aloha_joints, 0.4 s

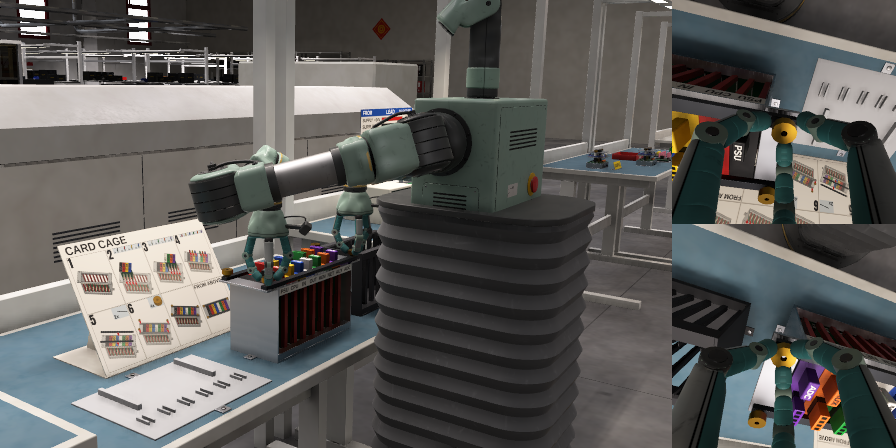R joints 66 35 -73 120 -152 128 137, 408 -139 203, 0 0 -100, 21 98 0, 18, tips 0 -16 146, 13 8 146, -18 9 146. L joints 70 45 -78 121 -143 117 166, 412 198 203, 0 0 -100, -66 75 0, 29, tips 0 23 147, 20 -12 146, -20 -11 146. Torso joints 452. Base. Camera -562 1376 627, 55 -81 -20, -83 -56 2
[1.221, 0.791, -1.364, 2.118, -2.489, 2.036, 2.904, 0.21, 0.000, 0.023, 0.147, 0.020, -0.012, 0.146, -0.020, -0.011, 0.146, 1.144, 0.614, -1.269, 2.101, -2.646, 2.231, 2.387, 0.13, 0.000, -0.016, 0.146, 0.013, 0.008, 0.146, -0.018, 0.009, 0.146, 0.452, 0.000, 0.000, 0.000]

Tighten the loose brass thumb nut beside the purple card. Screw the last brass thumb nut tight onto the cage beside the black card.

[1.222, 0.790, -1.365, 2.117, -2.490, 2.036, 2.906, 0.21, 0.000, 0.023, 0.147, 0.020, -0.012, 0.146, -0.020, -0.011, 0.146, 1.063, 0.588, -1.163, 2.102, -2.789, 2.376, 2.880, 0.03, 0.000, -0.003, 0.139, -0.007, 0.003, 0.135, 0.001, -0.003, 0.135, 0.452, 0.000, 0.000, 0.000]
